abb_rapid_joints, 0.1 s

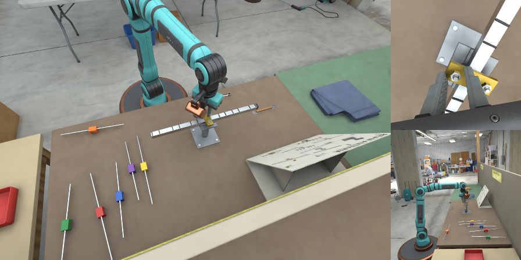R joints -9 2 92 0 86 68, 669 97 167, 0 0 -100, 86 51 0, 25. Camera 1066 -164 788, -46 25 -85, 44 90 3
MoveAbsJ [-9.1,1.6,92.1,0.0,85.9,68.5], vmax, fine, tool0;
g_MoveTo 25.3;

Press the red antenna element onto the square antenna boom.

g_MoveTo 0.3;
